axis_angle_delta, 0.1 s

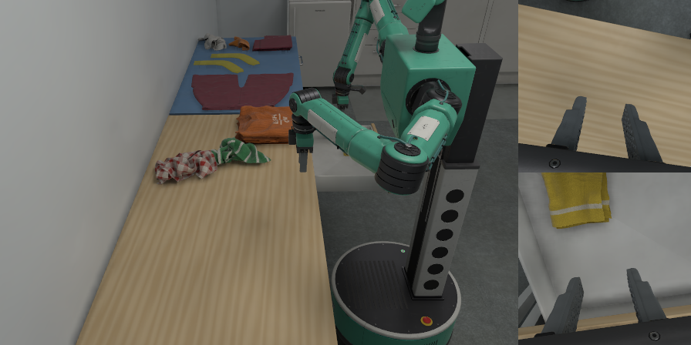R 233 -487 880, 0 -1 -100, 0 100 -1, 46. L 461 283 1124, 1 0 -100, -1 100 0, 38. Base. Camera 548 1454 1896, 3 -82 -57, -100 -2 -3

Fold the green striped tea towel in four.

right position: 3.4 2.7 2.1; rotation: 1.00 0.00 -0.05 0.4
left position: 0.0 0.0 0.0
base: 0.0 0.0 0.0
